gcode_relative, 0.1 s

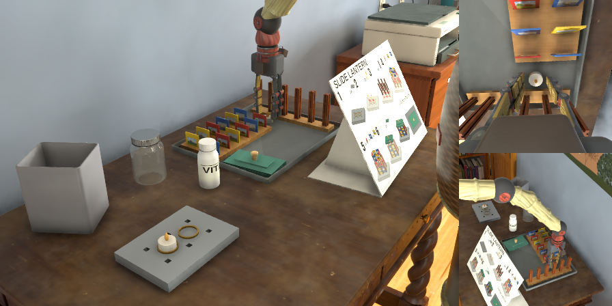R 663 -372 48, 0 0 -100, 93 -38 -1, 52. Base. Camera 350 1041 629, 27 -85 -45, -96 -28 -3

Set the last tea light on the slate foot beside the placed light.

G91 G1 X0.2 Y-0.4 Z-4.8
